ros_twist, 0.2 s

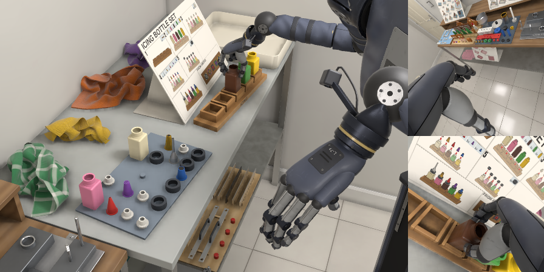R 124 -683 111, -3 -1 -100, 59 -81 -1, 38, tips 15 18 124, 23 72 125, 6 71 125, -10 43 56, -22 42 51. L 498 201 437, 0 0 -100, -100 0 0, 96, tips 15 12 123, 21 -106 124, 4 -106 125, -13 -107 122, -28 -104 102. Camera 856 610 997, -34 -71 -62, -90 44 0

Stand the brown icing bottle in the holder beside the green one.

right_twist: {linear: {x: -0.002, y: 0.002, z: -0.050}, angular: {x: 0.00, y: 0.00, z: 0.00}}
right_gripper: {position: 0.023}
right_thumb: {thumb_x: 0.000, thumb_y: 0.000, thumb_z: 0.000}
right_index: {index_x: 0.000, index_y: 0.000, index_z: 0.000}
right_middle: {middle_x: 0.000, middle_y: 0.000, middle_z: 0.000}
right_ring: {ring_x: 0.000, ring_y: 0.000, ring_z: 0.000}
right_little: {little_x: 0.000, little_y: 0.000, little_z: 0.000}
left_twist: {linear: {x: 0.000, y: 0.000, z: 0.000}, angular: {x: 0.00, y: 0.00, z: 0.00}}
left_gripper: {position: 0.096}
left_thumb: {thumb_x: 0.000, thumb_y: 0.000, thumb_z: 0.000}
left_index: {index_x: 0.000, index_y: 0.000, index_z: 0.000}
left_middle: {middle_x: 0.000, middle_y: 0.000, middle_z: 0.000}
left_ring: {ring_x: 0.000, ring_y: 0.000, ring_z: 0.000}
left_little: {little_x: 0.000, little_y: 0.000, little_z: 0.000}
